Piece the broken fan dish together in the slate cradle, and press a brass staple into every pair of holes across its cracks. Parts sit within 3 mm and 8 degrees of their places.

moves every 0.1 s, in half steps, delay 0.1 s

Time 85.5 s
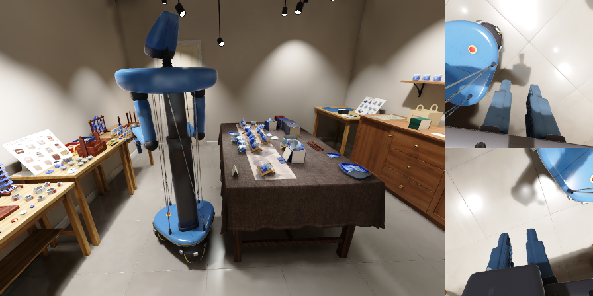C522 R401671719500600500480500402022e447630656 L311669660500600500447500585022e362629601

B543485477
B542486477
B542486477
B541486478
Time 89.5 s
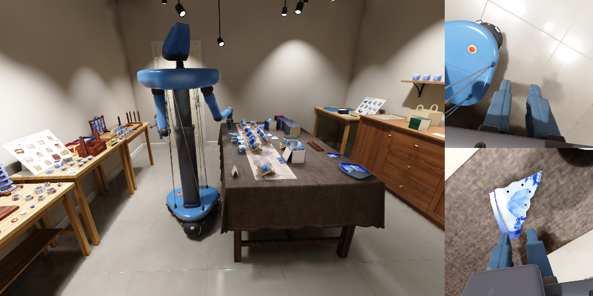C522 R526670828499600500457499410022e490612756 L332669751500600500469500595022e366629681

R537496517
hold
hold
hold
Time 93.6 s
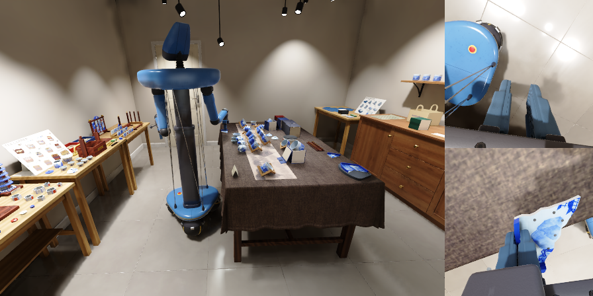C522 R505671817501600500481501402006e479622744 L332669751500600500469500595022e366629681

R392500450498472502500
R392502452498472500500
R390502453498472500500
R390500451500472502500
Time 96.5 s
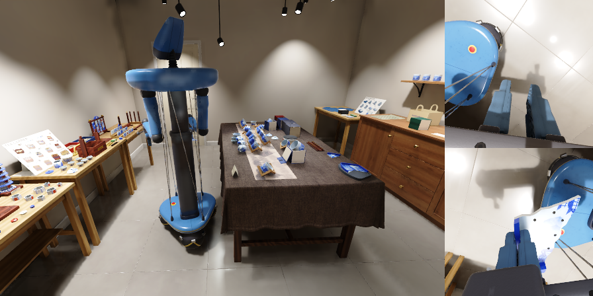C522 R409672742500600500557500418006e451630672 L316669690500600500454500589022e362629623

B434517536
B434518536
B434518537
B436517536
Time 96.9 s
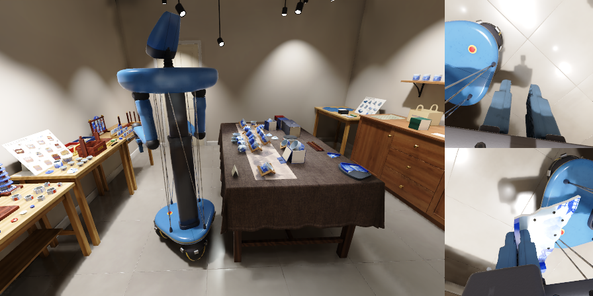C522 R398672710500600500566500425006e447630646 L311669649500600500444500583022e364629587

B439516534
B442516532
B446515530
B451513527
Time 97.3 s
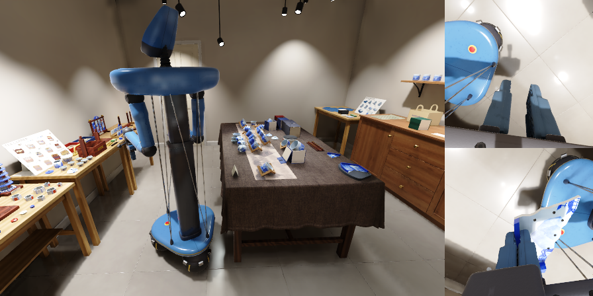C522 R391671681500600501574500432006e447630623 L311669610500600500436500577022e370629556

B457512524
B463510520
B470509517
B477507513
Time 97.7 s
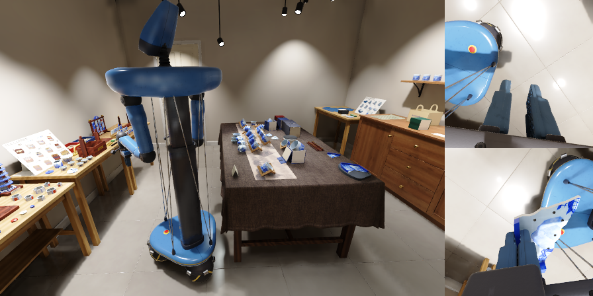C522 R389671662500600501578500437006e448630611 L313669587500600501431500572022e375629539

B485505509
B493502504
B497501502
B494503504
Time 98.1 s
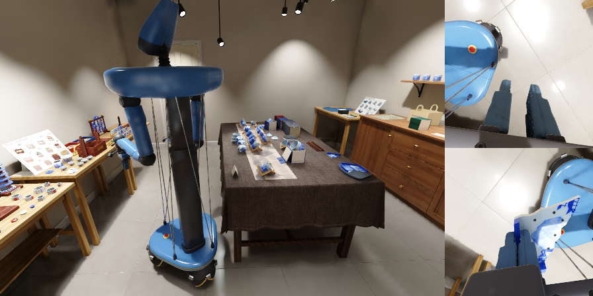C522 R388671654500600501580500440006e448630605 L315669576500600501429500570022e377629531

B487506508
B480509512
B474511516
B468514520
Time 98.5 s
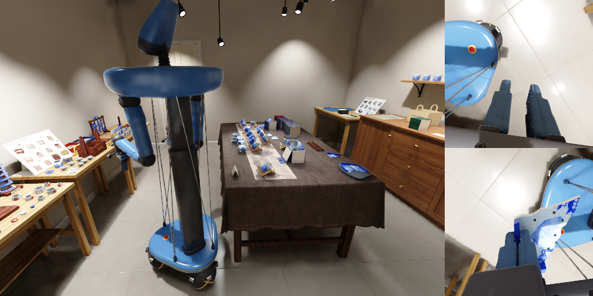C522 R386672647500600500581500442006e448630597 L315669568500600500427500568022e380629521

B463516523
B459518526
B456519528
B452520531
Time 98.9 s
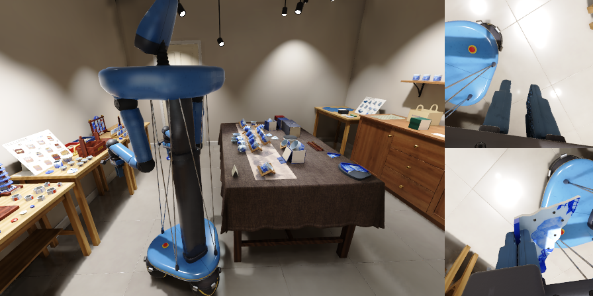C522 R383672626500600500586500448006e448630580 L318669541500600500422500563022e386629499

B449522533
B446523535
B444524535
B443524536
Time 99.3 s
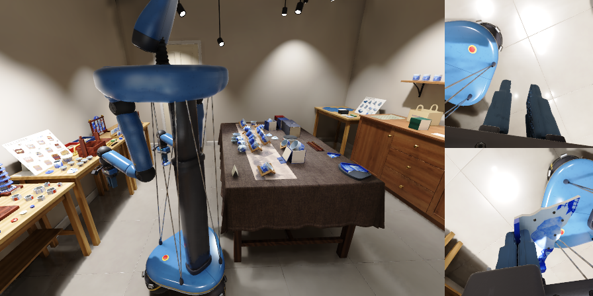C522 R380672597500600500590500457006e450630557 L324669506500600500416500554022e397629470

B444524536
B444523536
B445523535
B447522534
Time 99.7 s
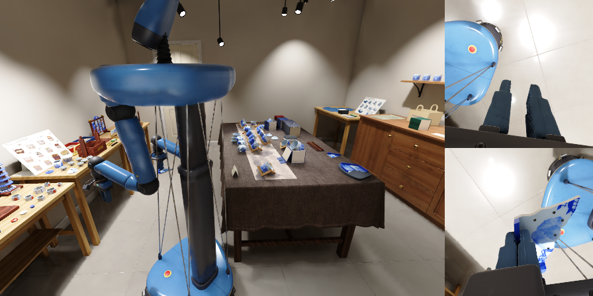C522 R381671565500600500595500468006e455630534 L336669469500600500410500544022e412629442

B450521532
B453520530
B457519528
B462517525
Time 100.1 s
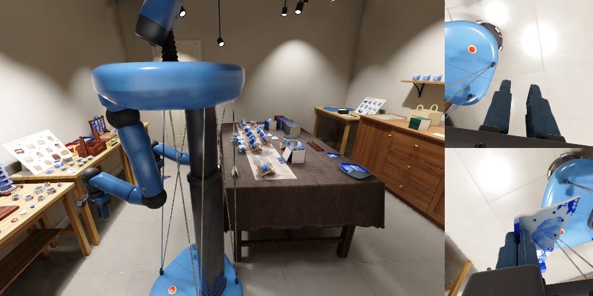C522 R385671538500600501597500477006e461630515 L349669438500600500407500535022e427629419

B467515522
B472512518
B477510514
B484507510
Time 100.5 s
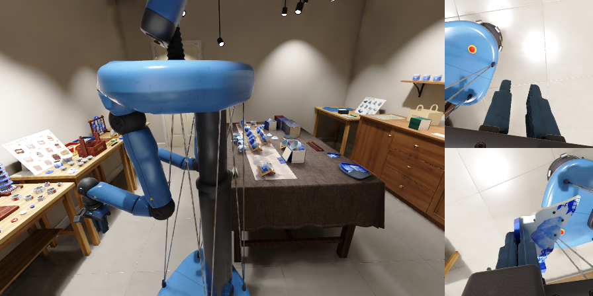C522 R389671521500600501599500483006e466630504 L360669418500600500404500529022e437629406

B490505507
hold
B496499500
B489497500
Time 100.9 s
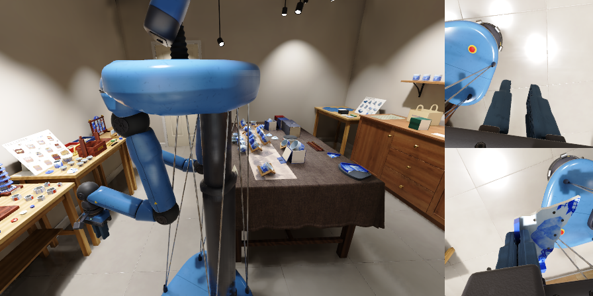C522 R390671516500600500599500485006e467630502 L363669413500600500404500528022e440629403

B479495501
B470493501
B462491501
B455490502
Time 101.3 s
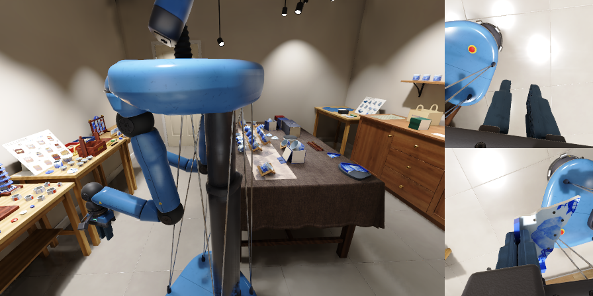C522 R399672514500600500599500485006e479630498 L372669411500600500404500528022e452629400

B450489502
B445487502
B441486502
B437485503
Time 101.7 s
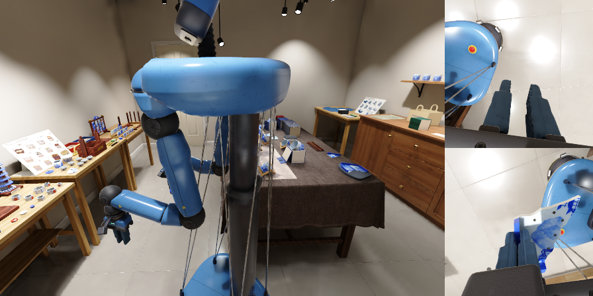C522 R422672507500600500599500486006e502630492 L395669404500600500404500527022e476629393

B435484503
B433484503
B433484502
B435485502
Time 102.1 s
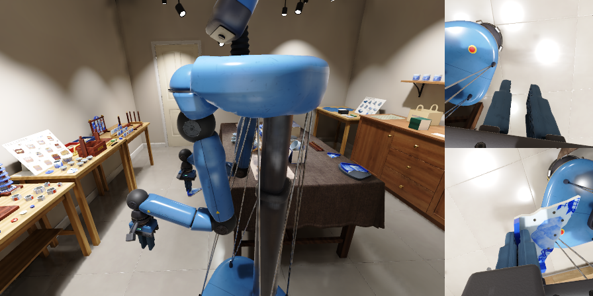C522 R447671500500600500599500486006e524630486 L421669397500600500404500526022e498629387

B437485502
B440486503
B444486503
B449488502
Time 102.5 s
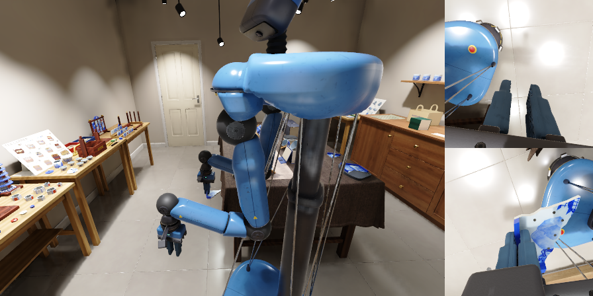C522 R478671491500600500599500487006e558630478 L453669388500600500403500525022e533629379

B455489501
B462491501
B470493501
B478495501
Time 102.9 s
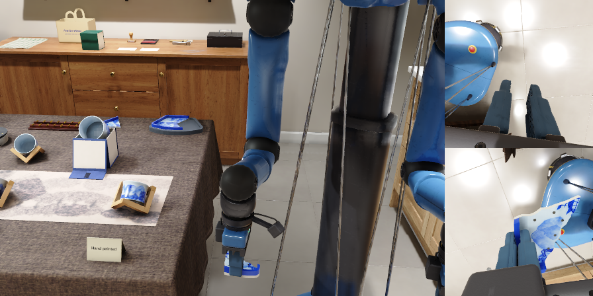C525 R512672449500600500520501598006e531631525 L613670416500600500467500406022e628630492

B486497501
B494498501
B497498499
B494496498
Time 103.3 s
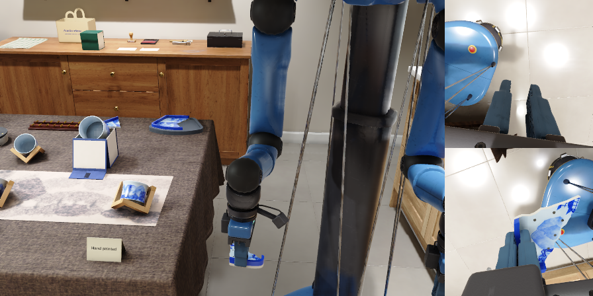C525 R514672456500600500520500598006e533631531 L616670423500600500467500405022e630630499

B487492497
B481488497
B476485495
B471483494
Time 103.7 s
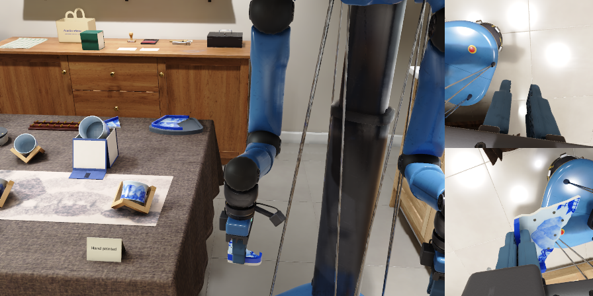C525 R513673463500600500521500598006e533631541 L614670429500600500466500406022e629630508

B467480493
B463478493
B460475492
B457473491
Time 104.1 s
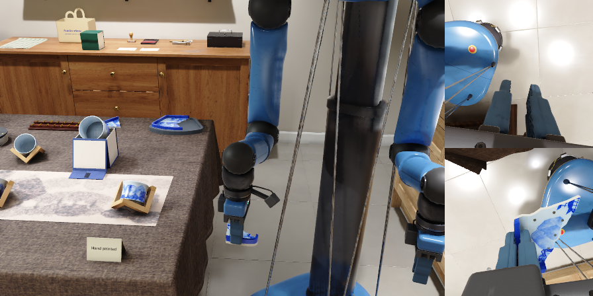C525 R512672482500600500523500597006e533631561 L612670447500600500464500407022e629630526

B455472490
B452471490
B451470490
B449469489
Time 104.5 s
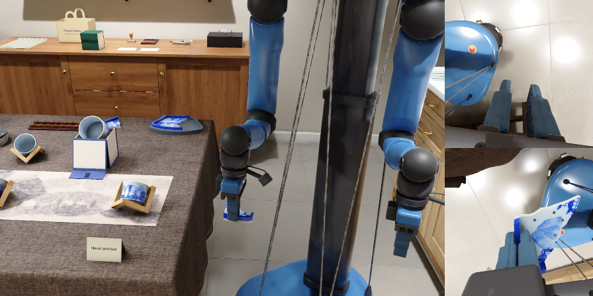C525 R511672506500600500526500597006e534631580 L610670467500600500462500408022e629630543

B450469489
B450469490
B451470490
B452471490
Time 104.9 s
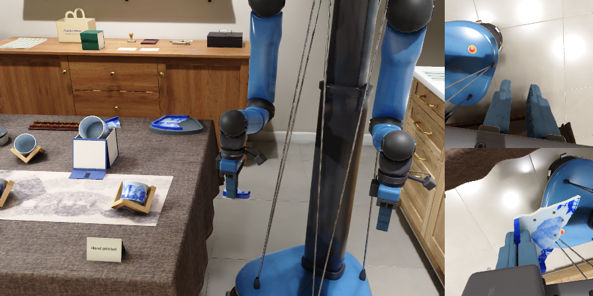C525 R510672535500600500529500596006e536631609 L608670493500600500459500409022e630630568

B454472490
B456473491
B459475491
B463477492
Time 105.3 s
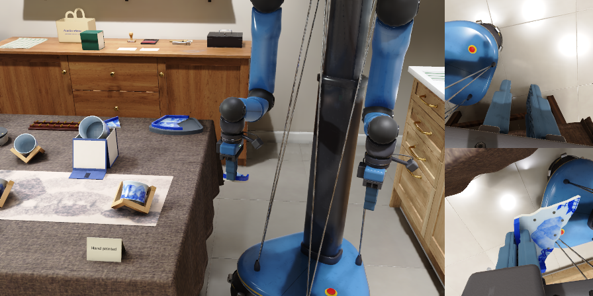C525 R511672565500600500532500595006e539631640 L607670520500600500456500410022e631630596

B468480493
B472483494
B477485495
B481488496
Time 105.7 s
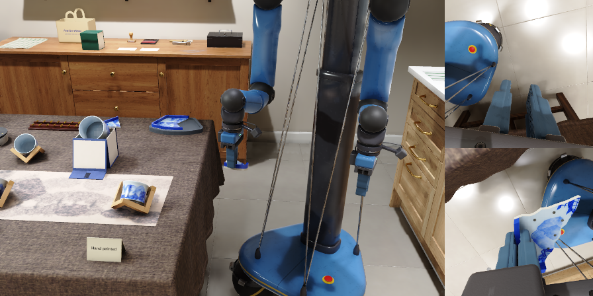C525 R511672583500600500534500594006e541631656 L607670536500600500454500411022e633630610

B487492498
B492495499
hold
B497497500
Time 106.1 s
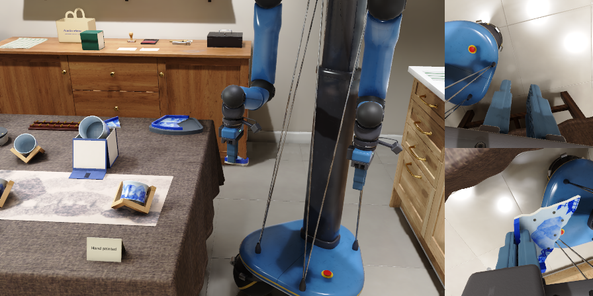C525 R512672589500600500535500594006e542631661 L607670542500600500453500411022e633630615

B495494501
B491489502
B488485503
B484481504
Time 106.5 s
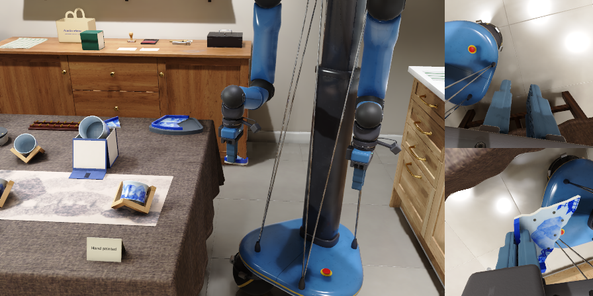C525 R511672592500600500534500594006e541631666 L607670545500600500454500411022e632630620

B481477505
B478473506
B476470506
B474468507
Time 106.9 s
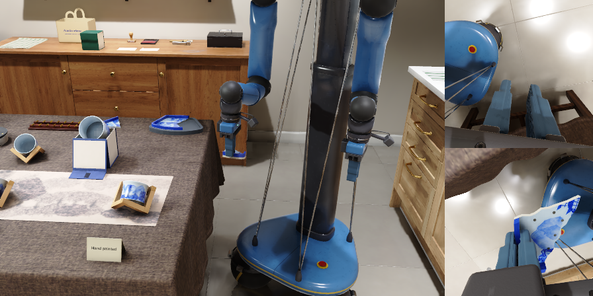C525 R510672603500600500533500594006e539631676 L606670557500600500455500411022e631630631

B472466508
B470463508
B469461508
B468460508
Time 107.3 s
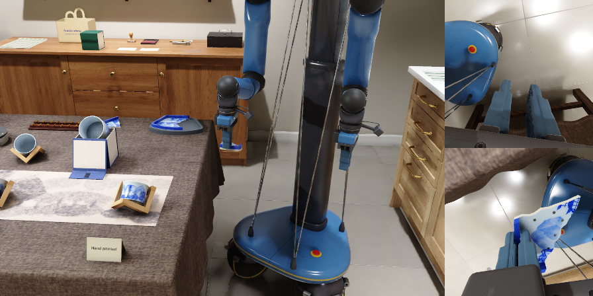C525 R507672623500600500530500595006e533631699 L604670579500600500457500410022e626630657

B467459509
B466458509
B466458509
B467459509
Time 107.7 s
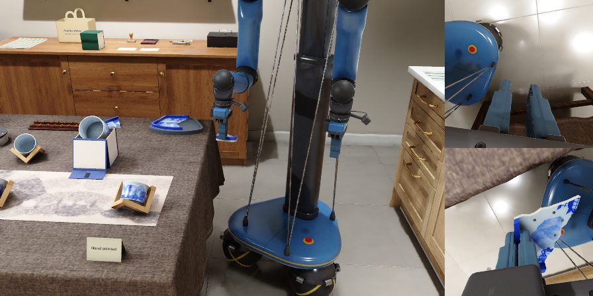C525 R503672643500600500528500596006e527631720 L601670603500600500460500408022e621630681

B468460509
B468461508
B469462508
B471465508
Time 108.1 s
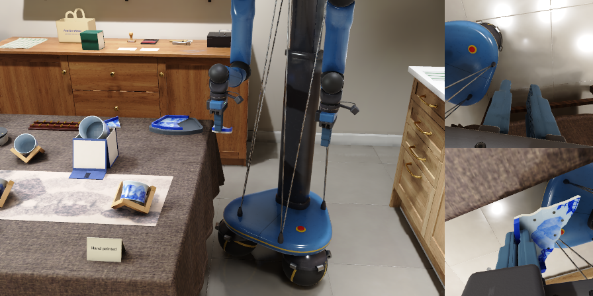C525 R498672663500600500525500597006e521631740 L598670625500600500462500407022e616630703

B473467507
B476470506
B478473506
B481476505
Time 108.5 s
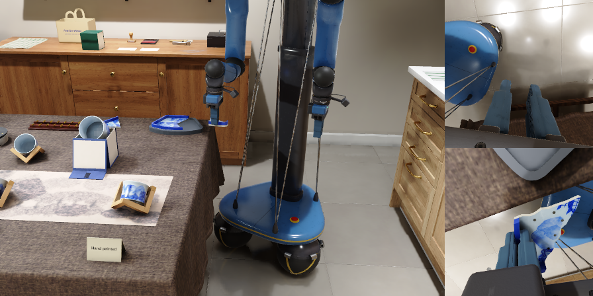C525 R495672678500600500523500597006e516631753 L595670642500600500464500407022e612630717

B484480504
B487484504
B490488503
B493492502
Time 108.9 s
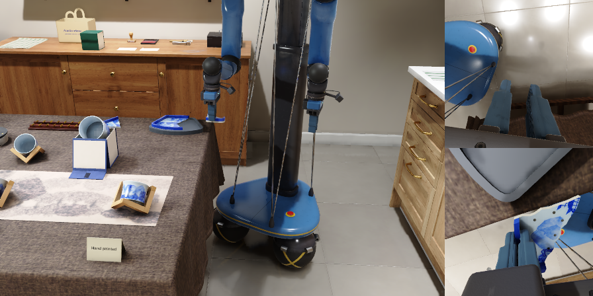C525 R492672688500600500522500598006e513631763 L593670653500600500465500406022e609630729

hold
B499497501
B501493503
B501486507
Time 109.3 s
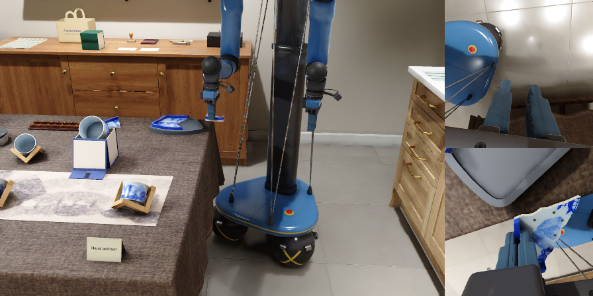C525 R492672690500600500522500598006e512631766 L593670656500600500466500406022e608630732

B501479511
B501472515
B501466518
B502461521
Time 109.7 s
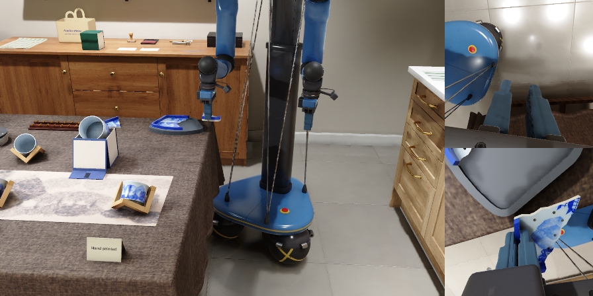C525 R485672692500600500518500598006e500631769 L588670662500600500470500405022e598630740

B502456523
B503452526
B503449528
B504445530
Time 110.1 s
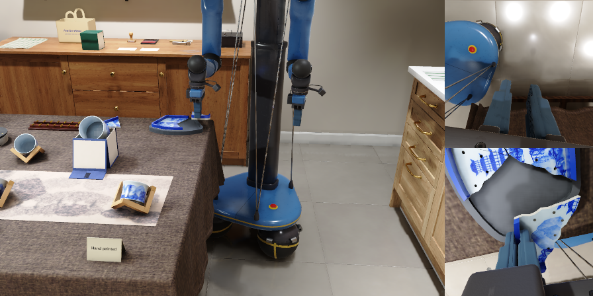C525 R473672695500600500510500599006e482631773 L577670673500600500477500403022e581630752

B504442531
B504440532
B504439533
B504438534
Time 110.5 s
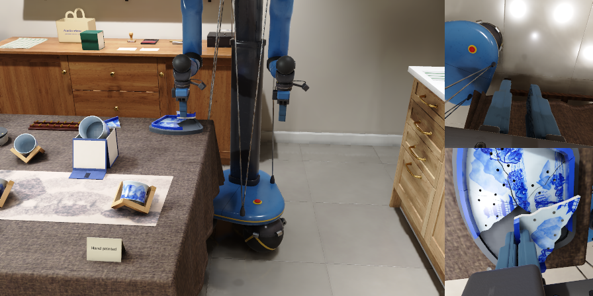C525 R456672698500600500501500600006e457631777 L562670686500600500486500401022e559630766

B504438533
B504439533
B504441532
B504443531
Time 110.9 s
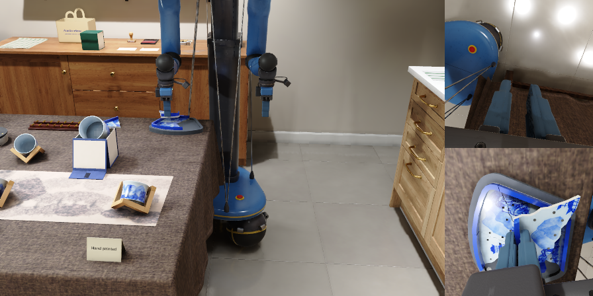C525 R441672700500600500492500600006e438631778 L548670697500600500495500400022e540630774

B503446529
B503449527
B503454525
B502458523
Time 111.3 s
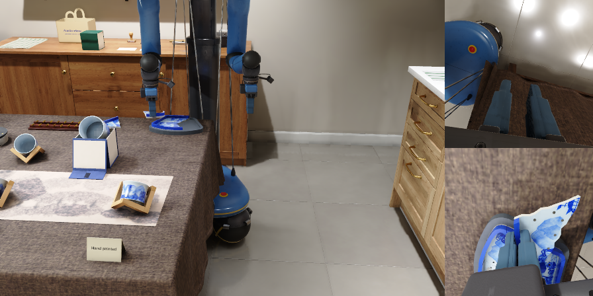C525 R425672699500600500483500598006e415631777 L532670707500600500505500400022e517630783

B502463520
B501469517
B501475514
B501481510
